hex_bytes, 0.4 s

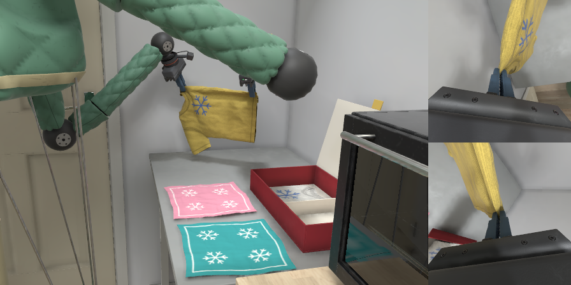R 151 199 1468, 20 85 49, 32 -53 78, 4. L -125 195 1581, 34 84 43, -32 53 -78, 4. Base. Camera 506, 0 26 97, 100 -1 0

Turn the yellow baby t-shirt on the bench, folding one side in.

8FBA6699D7E796C5A1F6F76D8557D188A7245B5F73800800800
